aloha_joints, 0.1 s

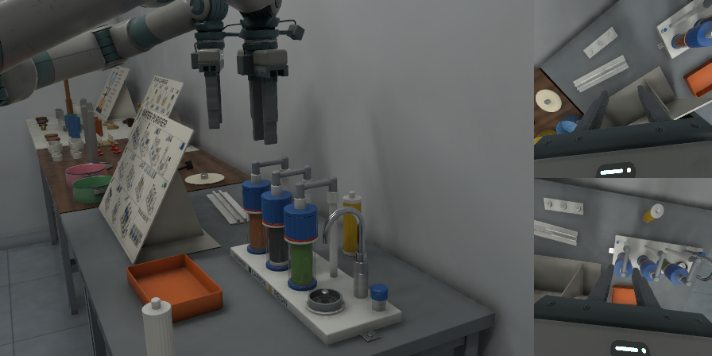R joints 117 -15 -116 58 -50 79 45, 618 188 255, 0 0 -100, 30 -95 0, 40. L joints 101 66 -83 108 99 -104 -144, 534 418 252, 0 0 -100, -14 -99 0, 65. Torso joints 629. Base. Camera 476 -868 468, 13 95 -27, 99 -15 -4
[1.757, 1.146, -1.455, 1.881, 1.735, -1.818, -2.520, 0.50, 2.045, -0.262, -2.021, 1.011, -0.872, 1.385, 0.793, 0.31, 0.629, 0.000, 0.000, 0.000]

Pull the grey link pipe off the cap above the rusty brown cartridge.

[1.757, 1.145, -1.455, 1.880, 1.735, -1.818, -2.520, 0.51, 2.028, -0.257, -2.023, 1.001, -0.874, 1.379, 0.780, 0.24, 0.629, 0.000, 0.000, 0.000]
